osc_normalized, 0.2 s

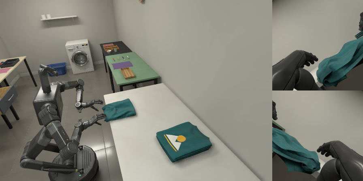R 425 -107 824, 79 18 -58, 57 13 81, 91, tips 15 -7 125, 21 98 125, 4 100 125, -13 100 122, -28 100 105. L 425 118 826, 79 -19 -58, -57 13 -81, 93, tips 15 7 124, 21 -101 126, 4 -100 125, -13 -101 122, -27 -97 106. Base. Camera 438 -1377 1817, 23 84 -50, 95 -30 -7

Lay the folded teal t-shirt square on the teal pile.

[0.017, -0.006, -0.054, 0.029, -0.142, -0.025, -0.95, 0.000, 0.000, 0.000, 0.000, 0.013, 0.000, 0.000, 0.000, 0.000, 0.000, 0.000, 0.000, 0.000, 0.000, 0.000, 0.019, -0.004, -0.057, -0.042, -0.144, 0.024, -0.96, 0.000, 0.000, 0.000, 0.000, 0.000, 0.000, 0.000, 0.000, 0.000, 0.000, 0.000, 0.000, 0.000, 0.000, 0.000, 0.000, 0.000, 0.000]
